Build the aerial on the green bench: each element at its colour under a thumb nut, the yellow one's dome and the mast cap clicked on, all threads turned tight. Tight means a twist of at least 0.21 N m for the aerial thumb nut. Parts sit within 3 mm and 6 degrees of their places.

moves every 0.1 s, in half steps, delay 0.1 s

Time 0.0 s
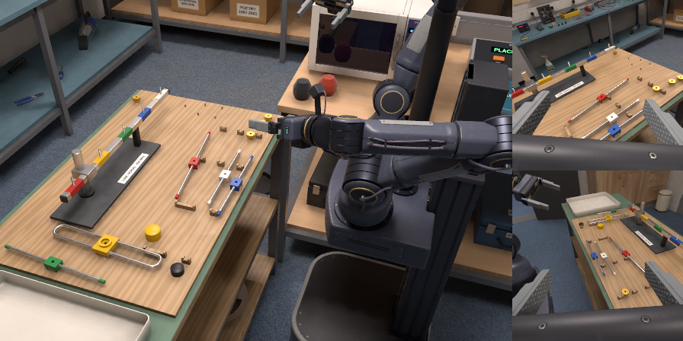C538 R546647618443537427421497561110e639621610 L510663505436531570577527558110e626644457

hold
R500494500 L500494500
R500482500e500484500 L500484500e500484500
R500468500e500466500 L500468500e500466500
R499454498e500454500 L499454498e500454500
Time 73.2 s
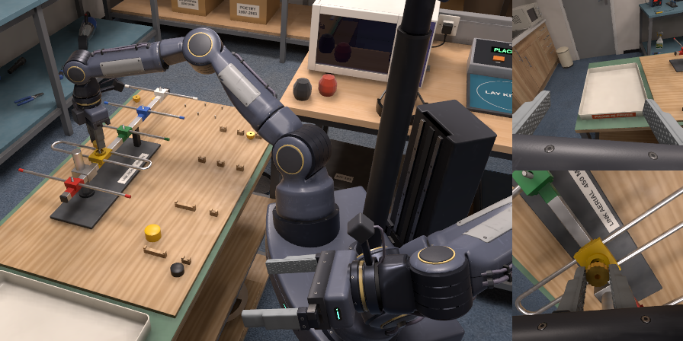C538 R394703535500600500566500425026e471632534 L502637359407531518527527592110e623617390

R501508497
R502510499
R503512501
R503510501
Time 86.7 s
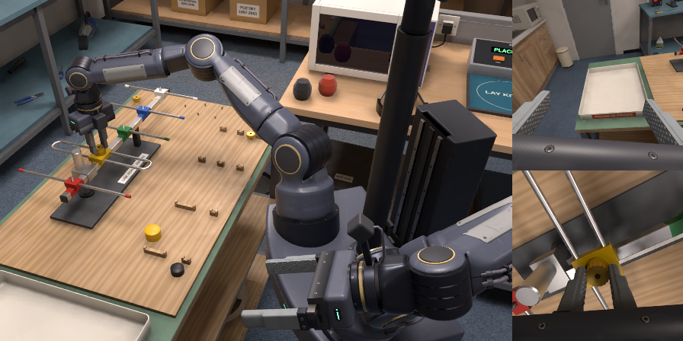C538 R394707535500600499571500570026e472638538 L502637359407531518527527593110e623618390

R504498502500620500500
R504498502500618500500
R504498502500620500500e497490492
R504498502500618500500
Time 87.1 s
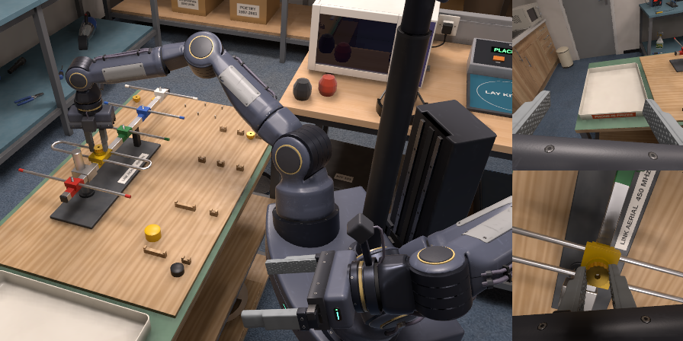C538 R394707535500600500599500483025e471635536 L502637359407531518527527593110e623618390

R504498502500620500500
R504498502500620500500
R504498502500620500500e498490489
R506498501500618500500
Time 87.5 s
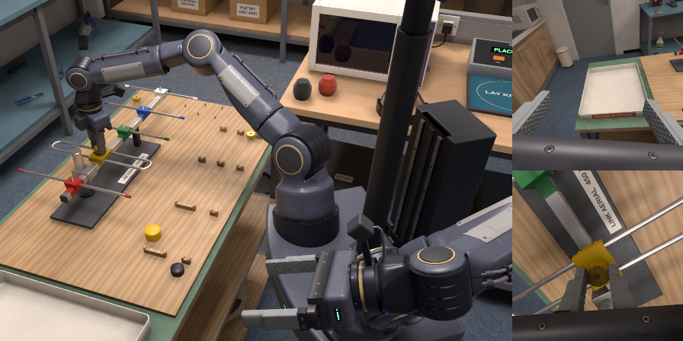C538 R394707535499600500562500422025e471633534 L502637359407531518527527593110e623618390

R506498501500618500500
R506498501499622498500
R506498501499618498500e495492489
R506498501499620498500
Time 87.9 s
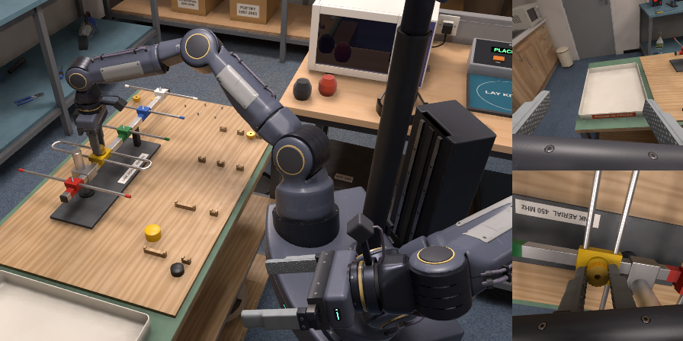C538 R394707535499600500473500404025e470630530 L501637359407531518527527593110e623618390

R506500501500618500500
R506500501500620500500
R506500501500620500500e497492488
R506500501500620500500
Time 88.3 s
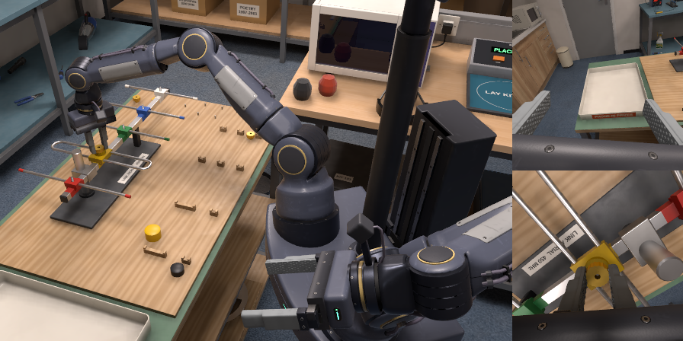C538 R394707535499600500416500446025e470628528 L502637359407531518527527593110e623618390

R506500501500618500500
R504500499500620500500
R504500499500618500500
R504500499500618500500e494494487
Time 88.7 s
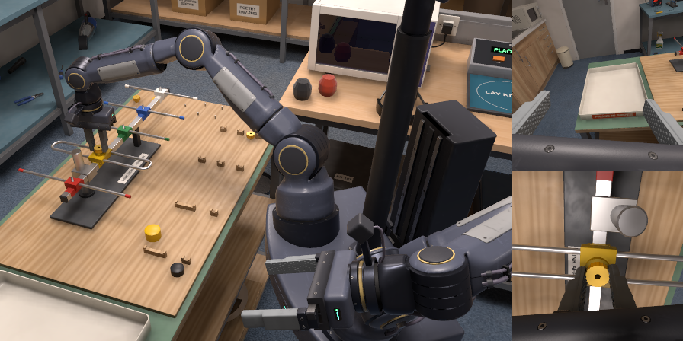C538 R394707535500600500404500527025e469626525 L502637359407531518527527593110e623618390

R506500501500610500512
R506500501499574498500
R506500501499536498500
R504500499500512500500
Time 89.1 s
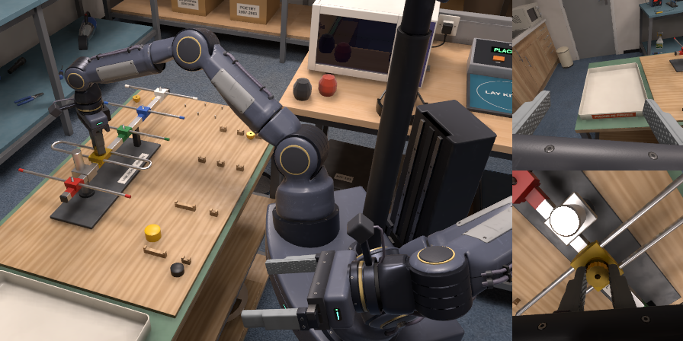C538 R394707535500600500447500585025e468625522 L502637359407531518527527593110e623618390

R503498501500500500500
R502498499500458500500
R502498499500412500500
R502498499500388500500
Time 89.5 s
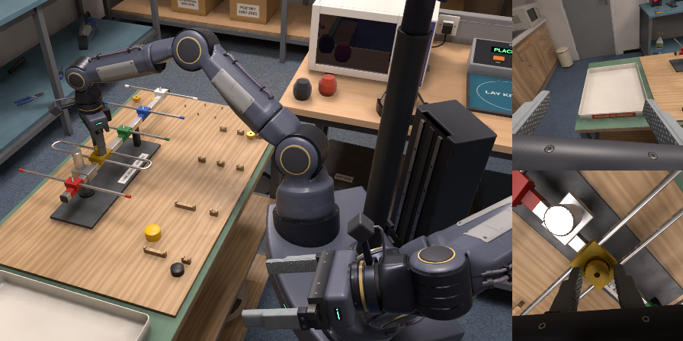C538 R394707536500600500441500581037e468625522 L502637359407531519527527592110e623618390

R501498497500384500500e504510521
R502498499500382500500
R502498499500380500500
R502498499500384500500
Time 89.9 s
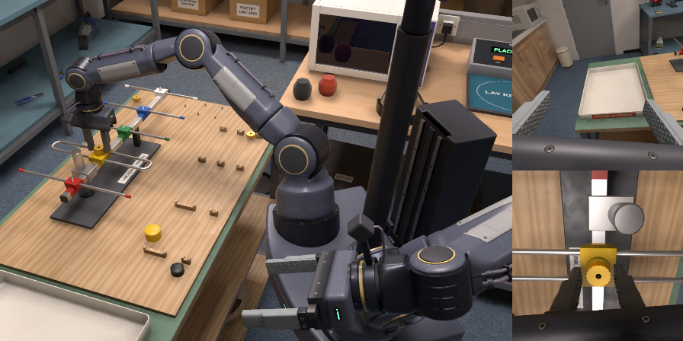C538 R394707536500600500400500502037e469627527 L502637359407531519527527592110e623617389

R502498499500382500500
R503498501500382500500e505514518
R502498499500382500500
R502498499500382500500
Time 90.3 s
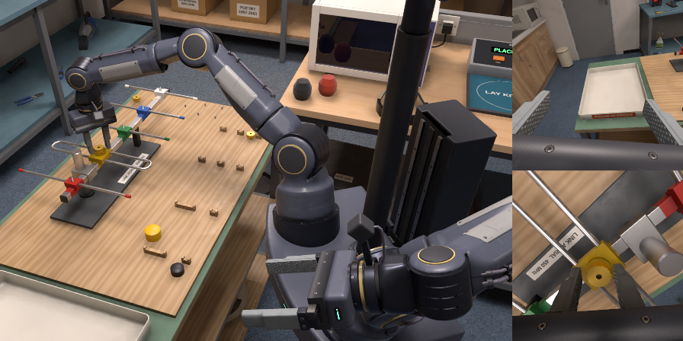C538 R394707535500600500431500427037e470630530 L502637359407531518527527592110e623618390

R502498499500384500500
R502500499500384500500
R502498499500380500500e504514517
R502498499500382500500
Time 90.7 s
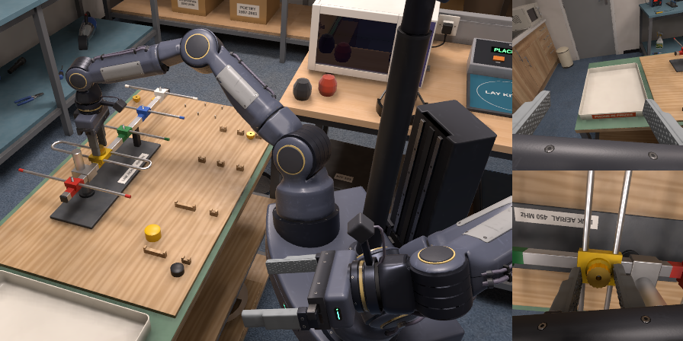C538 R394707536500600500497500400037e471631532 L502637359407531518527527592110e623618390

R503498501500382500500
R502498499500384500500
R502498499500384500500
R502498499500382500500e502516513
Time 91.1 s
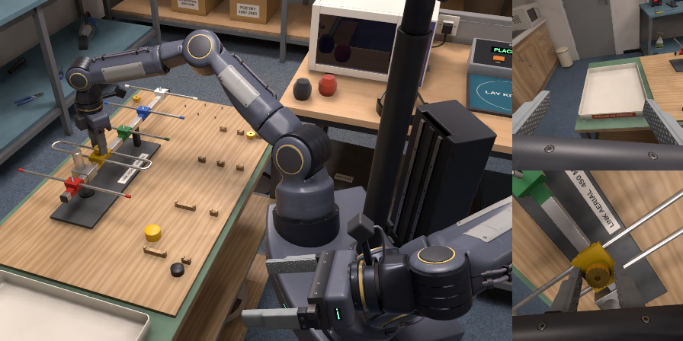C538 R394707536500600500579500439037e471634535 L502637359407531518527527592110e623618390

R502498499500382500500
R503498501500382500500
R502498499500382500500
R502498499500384500500
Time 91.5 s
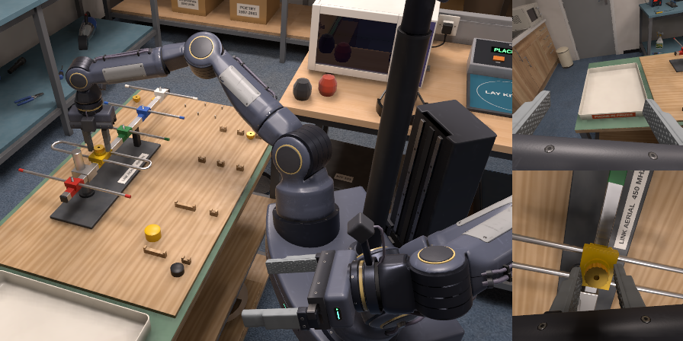C538 R394707536500600500598500518037e471637537 L502637359407531518527527592110e623618390

R502498499500384500500e502516513
R502498499500382500500
R502498499498388501478
R502500499498422501500
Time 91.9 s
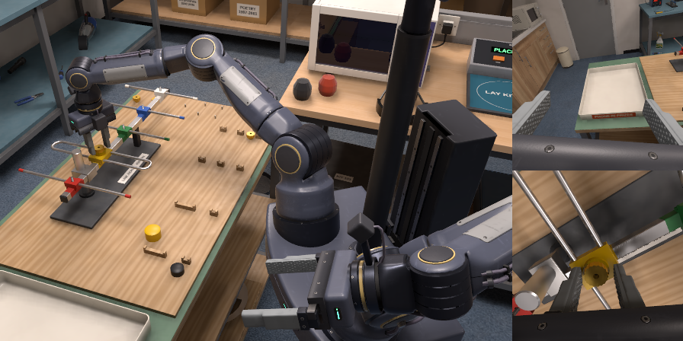C538 R394707535501600500552500585037e472639539 L502637359407531518527527592110e623617389

R502498499500460500500
R502498499500486500500
hold
hold
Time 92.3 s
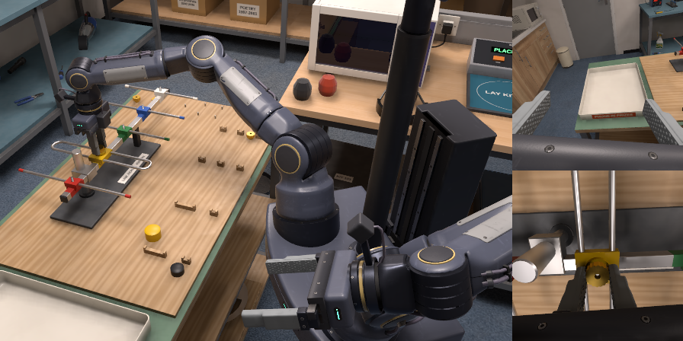C538 R394707535500600500527500596025e472640539 L502637359407531518527527593110e623617389

hold
hold
R503498501500544500500
R503498501500590500500e499494496
R503498501500612500500
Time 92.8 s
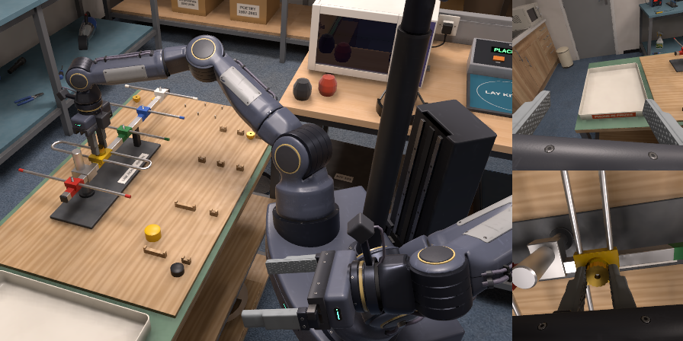C538 R394707535500600500553500585025e472639539 L502637359407531518527527593110e623617389

R503498501500614500500
R504498502502614499500
R504498502502616499500e500490493
R504498502502614499500
